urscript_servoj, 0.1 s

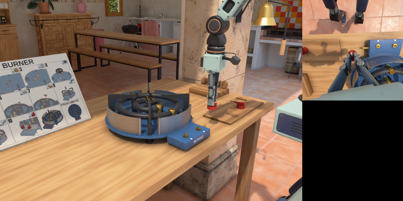R joints -13 18 2 129 -2 34 -5, 382 90 114, 0 -1 -100, -36 93 -1, 11. Torso joints 379. Base. Camera -223 879 462, 73 -59 -34, -63 -78 0
servoj([-0.2300, 0.3063, 0.0299, 2.2472, -0.0311, 0.5924, -0.0799])
rq_move(235)
set_torso([0.379])
set_base([0.000, 0.000, 0.0000])

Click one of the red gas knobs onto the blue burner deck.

servoj([-0.4002, 0.3176, 0.0349, 2.2301, -0.0166, 0.6020, 0.2222])
rq_move(255)
